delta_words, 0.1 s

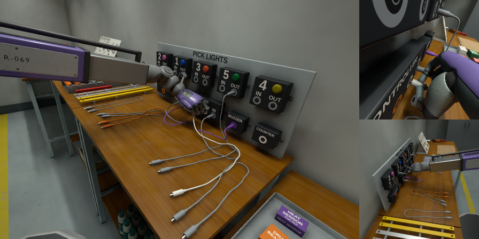R 118 338 719, 47 87 15, 63 -20 -75, 0, tips 16 38 104, 19 58 104, 7 33 70, -8 28 64, -17 31 56. Base. Camera 390, 3 46 89, 100 -6 0

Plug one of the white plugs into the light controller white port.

R right 6 down 1 away 7 tipaway 0t506526474i505478484m500500500r500500499l500500501 B500500500
